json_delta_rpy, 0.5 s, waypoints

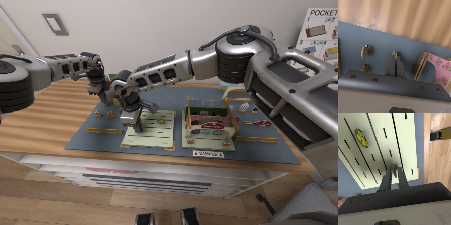R 419 93 913, -1 1 -100, -99 17 1, 18. L 622 293 910, 2 15 -99, 99 -16 0, 2. Base. Head -6 46. Camera 121 -8 1300, 69 -7 -72, -10 -100 0

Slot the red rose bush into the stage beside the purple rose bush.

{"right": {"position": {"x": 2.0, "y": -58.5, "z": 69.0}, "rotation": {"roll": 0.3, "pitch": -0.1, "yaw": 0.0}}, "left": {"position": {"x": -30.8, "y": -41.6, "z": 42.8}, "rotation": {"roll": 0.0, "pitch": -0.1, "yaw": 0.0}, "grip": 0.00}}
